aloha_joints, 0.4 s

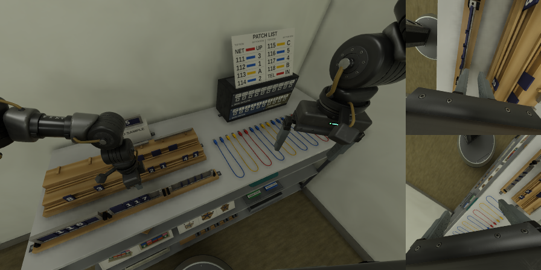R joints 142 43 -112 141 -70 35 -155, 349 -264 406, 0 0 -100, 30 95 0, 110. L joints 90 33 -113 117 -69 -10 101, 436 229 118, 0 0 -100, 94 34 0, 22. Torso joints 893. Camera 129 -6 709, 68 -4 -73, -6 -100 0
[1.576, 0.581, -1.968, 2.040, -1.213, -0.168, 1.770, 0.20, 2.477, 0.744, -1.952, 2.463, -1.214, 0.605, -2.708, 1.00, 0.893]

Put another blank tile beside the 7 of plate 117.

[1.602, 0.554, -1.984, 1.673, -1.174, -0.011, 1.455, 0.20, 2.478, 0.746, -1.952, 2.465, -1.214, 0.605, -2.708, 1.00, 0.893]
